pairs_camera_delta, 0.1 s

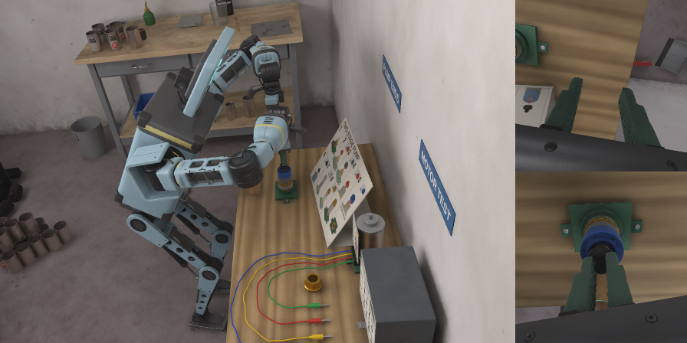R 101 -41 1843, 12 79 61, 15 59 -79, 12. L 74 -224 1956, 12 78 61, 12 -62 77, 40. Base. Camera 1256, -12 -78 -61

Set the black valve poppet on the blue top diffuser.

R: position x=-1 y=+0 z=-1 grip=-12 | L: position x=+0 y=+0 z=+0
